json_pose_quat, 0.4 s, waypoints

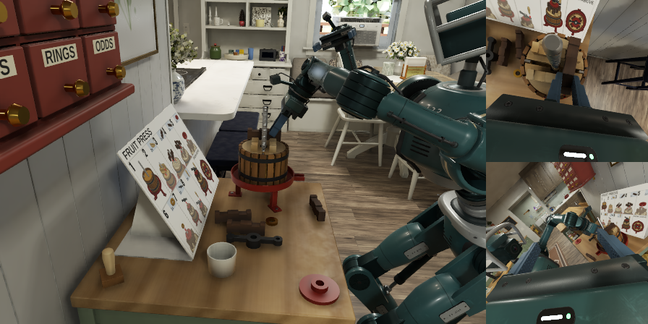R 325 -323 446, 30 95 -7, 86 -30 -41, 110. L 507 -67 210, 50 -1 -87, -1 -100 1, 19. Base. Camera 520 965 550, 7 -92 -40, -100 -8 2
{"right": {"position": [0.325, -0.323, 0.446], "rotation": [0.509, -0.668, -0.298, -0.454], "gripper": 0.110}, "left": {"position": [0.507, -0.067, 0.210], "rotation": [0.005, 0.966, -0.005, 0.258], "gripper": 0.019}, "base": [0.000, 0.000, 0.000]}

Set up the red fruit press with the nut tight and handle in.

{"left": {"position": [0.507, -0.067, 0.208], "rotation": [0.005, 0.965, -0.005, 0.261], "gripper": 0.034}}
